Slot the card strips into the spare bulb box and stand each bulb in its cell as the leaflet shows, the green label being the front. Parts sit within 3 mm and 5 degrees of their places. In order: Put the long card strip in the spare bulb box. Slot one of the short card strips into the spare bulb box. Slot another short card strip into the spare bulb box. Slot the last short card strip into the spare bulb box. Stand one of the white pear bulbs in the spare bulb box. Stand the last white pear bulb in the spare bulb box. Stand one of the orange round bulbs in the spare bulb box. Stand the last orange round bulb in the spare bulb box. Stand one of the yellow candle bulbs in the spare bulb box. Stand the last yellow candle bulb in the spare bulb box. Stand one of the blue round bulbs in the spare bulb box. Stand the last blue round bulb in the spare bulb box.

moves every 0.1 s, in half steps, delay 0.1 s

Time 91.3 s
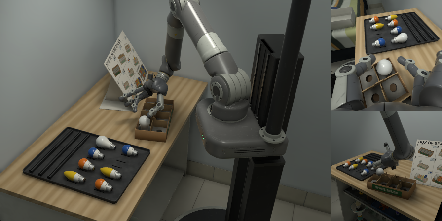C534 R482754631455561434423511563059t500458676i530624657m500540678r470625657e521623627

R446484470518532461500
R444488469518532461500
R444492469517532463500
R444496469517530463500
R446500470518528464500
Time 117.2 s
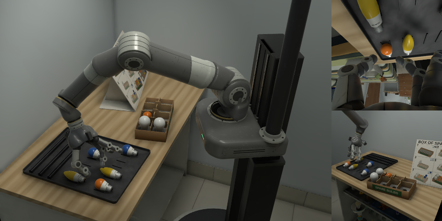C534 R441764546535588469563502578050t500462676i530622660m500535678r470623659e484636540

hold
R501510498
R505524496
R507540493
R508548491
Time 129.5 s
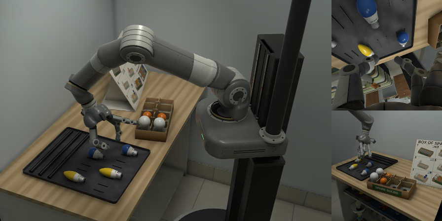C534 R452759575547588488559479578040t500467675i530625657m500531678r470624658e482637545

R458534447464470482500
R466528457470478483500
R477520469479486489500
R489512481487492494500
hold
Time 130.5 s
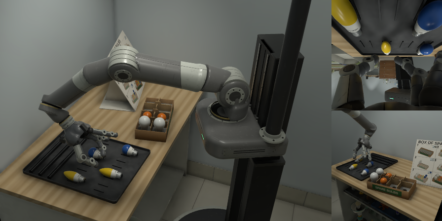C534 R443766563563575479536496593040t500467675i530625657m500531678r470624658e474655554

R511530490500488500500
R514542485500482500500
R519544486500484500500
R521538490500490500500
R518528495
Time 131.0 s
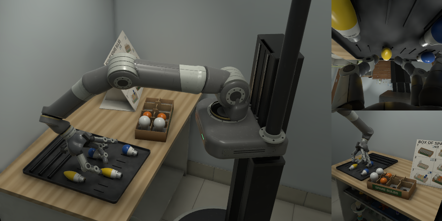C534 R446776560566574487524496597040t500467675i530625657m500531678r470624658e473660549

R514518497
R508510498
hold
hold
hold
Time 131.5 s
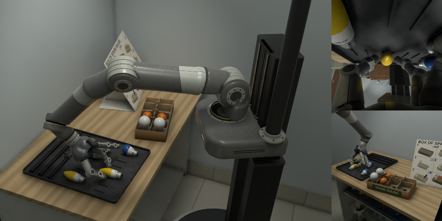C534 R449780559566575488523496597040t500467675i530625657m500531678r470624658e473661548

Rt500508500m500493500
Rt500501500m500498500r500501499
Rt500504499i500497503m500493498r500499501
Rt500504500i500500499m500496500r500501499
Ri500500499
Ri500502498
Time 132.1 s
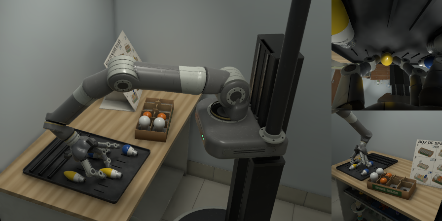C534 R449780559566575488523496597029t500472675i530623659m500524677r470623659e473661548

Rt500499500i500501499
Rt500502499i500498502m500494498r500499500
Rt500505498i500493506m500489496r500495504
Rt500506498i500493506r500492507
Rt500508498i500492506m500490497r500493506
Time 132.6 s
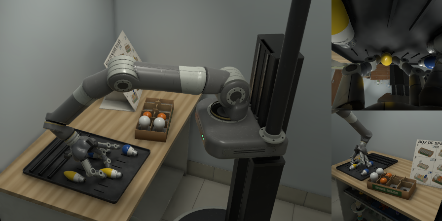C534 R449780559566575488523496597027t500473675i530621660m500523677r470617664e473661548

Ri500492506r500494504
Rt500507498i500492506
Ri500492505r500497502
Ri500492505
Ri500492505
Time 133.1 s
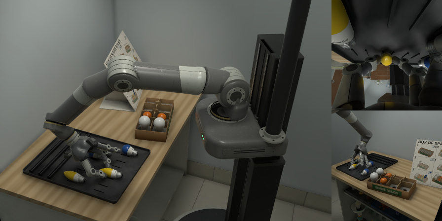C534 R449780559565575488523496597026t500473675i530610668m500523677r470605672e473661548

Ri500492505
Ri500492505
Ri500492505
R501502498i500491504
R501494498
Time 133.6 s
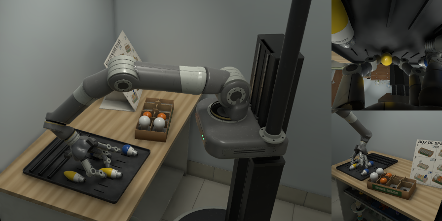C534 R449779559565575488523495597026t500473675i530603672m500523677r470605672e474660548

R500484500497498501500
R505464508498498503500i500496502m500491497
R509444520497496508500t500505499
R516434539496492517500
R524432556494488525500t500506498
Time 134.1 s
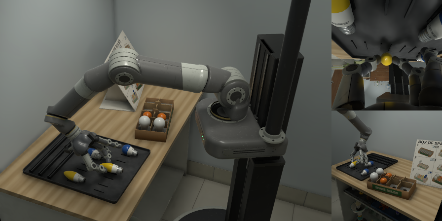C534 R450770562562578489521497598026t500473675i530595676m500523677r470605672e478646548

R530432569493486529500t500507498m500490497
R535434579494486532500
R537438583496486533500
R537442588496486533500
R537448588496486533500
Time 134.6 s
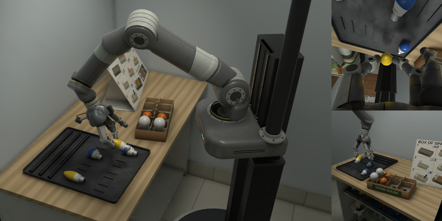C534 R459753583537593490507508599026t500473675i530595676m500523677r470605672e495615557

R537454590494486532500
R539458591494486532500
R539464594496486533500
R539468594496486533500
R539472591494486532500
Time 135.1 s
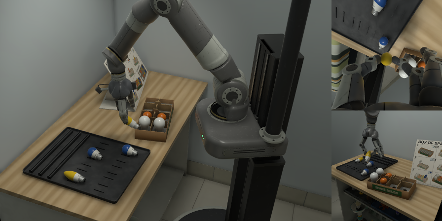C534 R469741609506599488489513599026t500473675i530595676m500523677r470606672e516598575

R538480589494486532500e552478559
R536486585495486530500e543488556
R532490580495488530500
R533494578495488530500
R533498578496488528500
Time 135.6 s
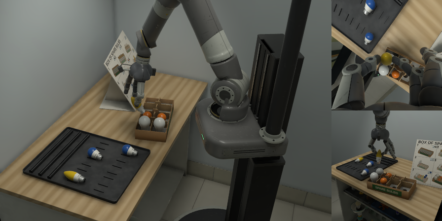C534 R479736633479596482472512595026t500473675i530595676m500523677r470606672e528596592

R533502578495488530500
R533508578494488532500
R534512581494488532500
R534518584493486533500
R534522581493486536500
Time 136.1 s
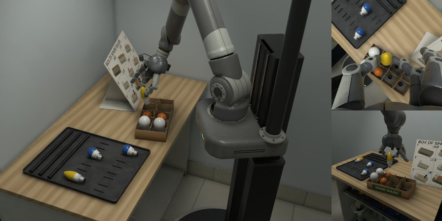C534 R487738655455585473458507590026t500473675i530595676m500523677r470606672e536604616

R526520564495488530500
R516514541497492519500
R506508516
hold
hold
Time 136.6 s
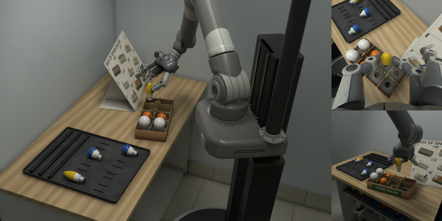C534 R492742667443574466450501586026t500473675i530595676m500523677r470606672e541613630

R502500501
R502502501
R500510500
R500520500
R500532500499500502500
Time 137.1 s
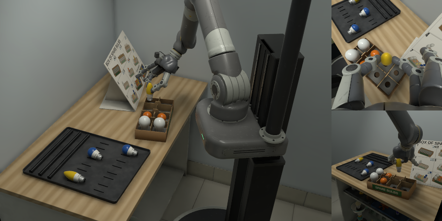C534 R492743667443575466450501587026t500473675i530595676m500523677r470606672e541615631

R502542501
R503548499
R501550498
R498544499
R498538499
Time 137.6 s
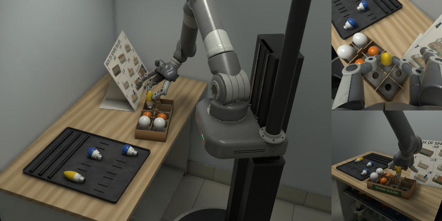C534 R493756667442574465450501586026t500473675i530595676m500523677r470606672e540623638

R500530500
R500524500
R500520500
R502518501
R503518499
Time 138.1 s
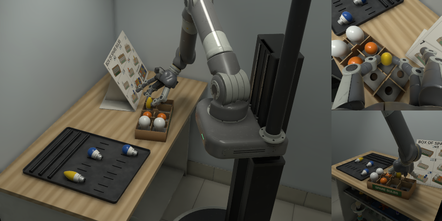C534 R492763667442574465450501587026t500473675i530595676m500522677r470606672e539627641

R500518500
R497512501
R500500500
hold
hold
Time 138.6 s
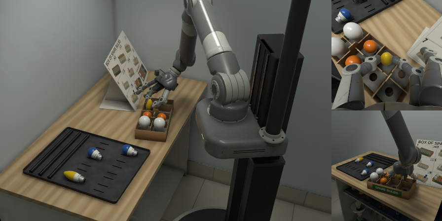C534 R493765667442574466450501587026t500473675i530595676m500523677r470606672e539629642

Rt500505499m500492498r500502499
Rt500502499m500497499r500501500
Rt500499500m500501500
Rt500498500m500502500
Rt500497500m500503500
Rt500497500m500503500
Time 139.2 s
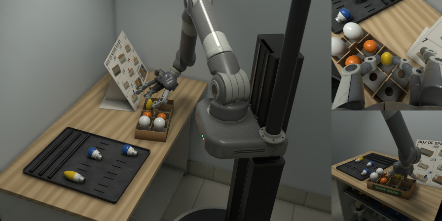C534 R493765667442574466450501587030t500472676i530595676m500525678r470606672e539629642

Ri500509496m500503500r500506496
Ri500518490m500503500r500512492
Rt500499500i500520488r500509493
Ri500515490r500507495
Ri500509494r500506496
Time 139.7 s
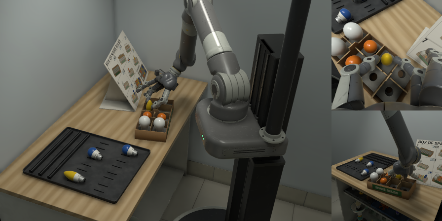C534 R493765667442574466450501587036t500469676i530612667m500529678r470613667e539629642

Rr500505496
Rr500506495
R500498500t500498500m500501500
R500486500
R497474498499500497500i500502498r500503498
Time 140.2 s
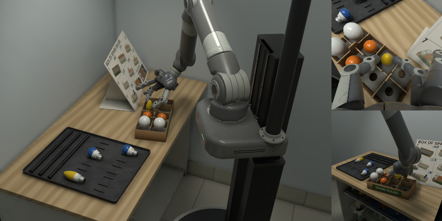C534 R493765667442574466450501587038t500468676i530618662m500529678r470619662e539628641

R490460486499504494500i500503497m500501500r500503497
R478454467501506491500i500505496r500503497
R461460446502510482500r500503497
R446472428502516475500i500503498
R438482415503518473500i500501499
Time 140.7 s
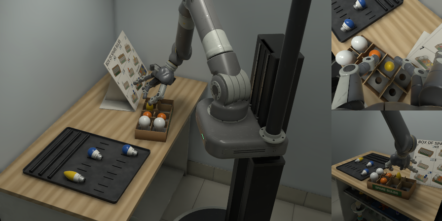C534 R486755659448580470457505590040t500467676i530624658m500530678r470620661e531614625

R436486411503516473500r500505496
R436490411503516473500
R435494413503516473500i500502498r500504496e453474410
R436496414503516473500e467480429
R440498416502514475500i500503497r500501499e476486442
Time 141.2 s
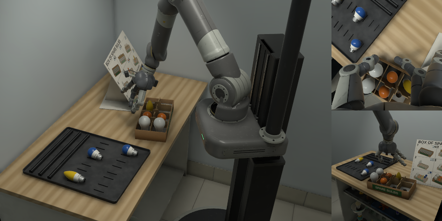C534 R468752634466592479475512596040t500467676i530622659m500530678r470624657e518605601

R441498422502514478500e471494446
R439502421502514478500e466502445
R437504417502514478500e460508444
R436506414502516475500e456516443
R435506413502516475500e448524436
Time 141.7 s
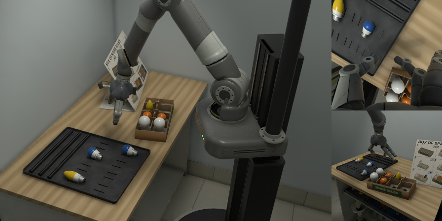C534 R452752612484598485492514599040t500467676i530622659m500530678r470625656e508606586

R433508412503516476500e441532425
R434510410503516476500
R435514413502516475500
R433516415502516475500
R435518416503516476500
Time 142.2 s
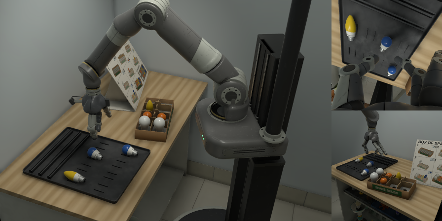C534 R433755587506599488511512599040t500467676i530622659m500530678r470625656e491619566

R435520413502518475500
R435522413502518475500
R441524422502516475500
R449524432502514478500
R454520442500512481500
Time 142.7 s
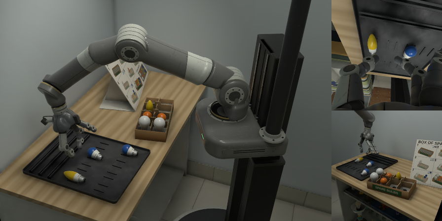C534 R416761564529595488529504596040t500467676i530622659m500530678r470625656e477645554

R466516457499510487500
R477512473498508492500
R489504488
hold
hold
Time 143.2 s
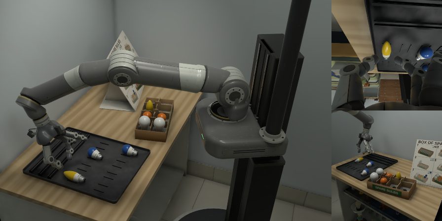C534 R410764555537592486536500593040t500467676i530622659m500530678r470625656e473659554

hold
R503512499
R506526499
R508542495
R508550495500498500500
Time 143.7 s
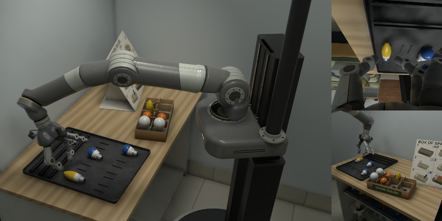C534 R410768555537592485536500593040t500467676i530622659m500530678r470625656e473661554

R510546495
R510536495
R511526498
R507516500
R503508499
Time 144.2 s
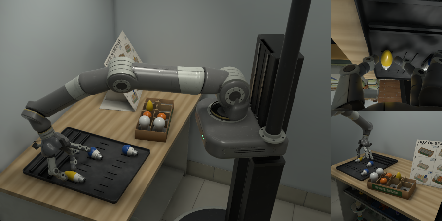C534 R413779554537592486535500594040t500467676i530622659m500530678r470625656e472665553

hold
hold
hold
Rt500508500i500503498m500492500
Rt500501500m500498500r500499501
Rt500504499i500499500m500494499r500495504
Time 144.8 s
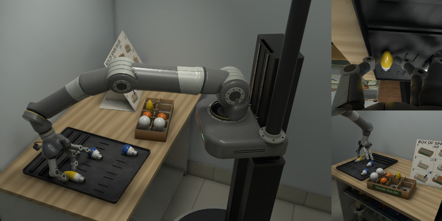C534 R413779554537592486535500594032t500471676i530623658m500526678r470625657e472665553

Rt500505500i500501499m500496500r500499500
Rt500504500r500501499
Rt500504501m500497501
Rt500500499m500498500r500501499
Rt500503499i500496503m500494498r500496503
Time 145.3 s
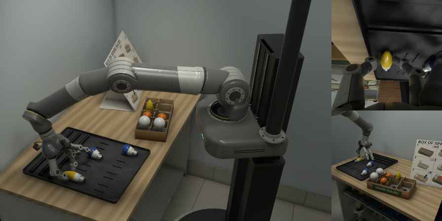C534 R413779554537592486535500594028t500473676i530625657m500524678r470625657e472665553

Rt500506498i500493506m500490496r500493506
Ri500493506m500489496r500492506
Rt500508498i500492506m500489497r500492506
Ri500492506m500490497r500492506
Ri500492506r500492505
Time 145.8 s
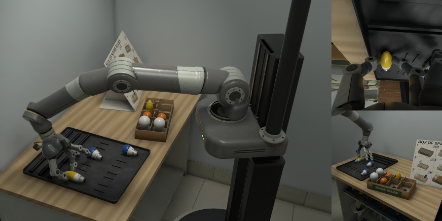C534 R413779554537592486535500594025t500474676i530614665m500522677r470614665e472665553

Ri500492505r500492505
Ri500492505r500492505
R500494500i500492505r500493504
R500484500i500492505r500493504
R504468505i500493504r500493504
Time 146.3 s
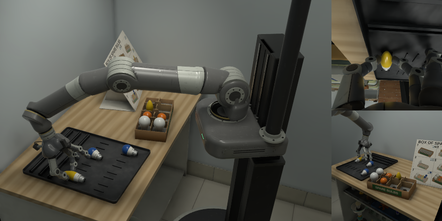C534 R413778554537592486535500594025t500474676i530603673m500522677r470603672e472664553

R513454513501498506500
R523444527502492511500r500494503
R536442537504488517500
R545446548506486520500
R555446559507486523500i500498500r500498501
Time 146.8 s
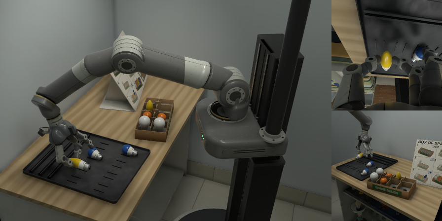C534 R421764562526596491528502596025t500474676i530598675m500522677r470596676e480638551

R560448567507482526500
R563450569507482526500i500498501
R565454570505482525500
R565458573505480522500
R566462575503480521500
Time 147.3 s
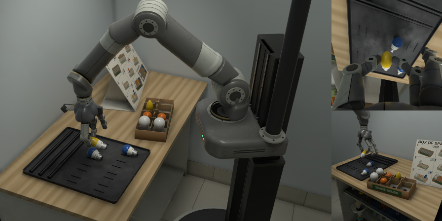C534 R438750582501600498509502600025t500474676i530596676m500522677r470594676e500610558

R564466574502480523500
R565468573500478522500
R563472571500480519500
R560476569498480518500e564466553
R554480563496482517500e554476542
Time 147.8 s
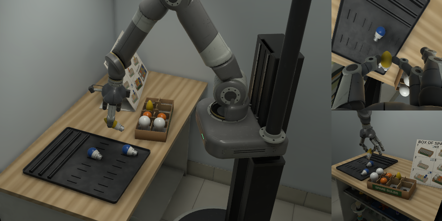C534 R455742602481598497488501599025t500474676i530596676m500522677r470594676e520595575

R550484558496482517500e545482541
R549486557495482516500e539488539
R549488560495482516500e533492538
R549490557495482516500e530496543
R549490560492480516500e529502552
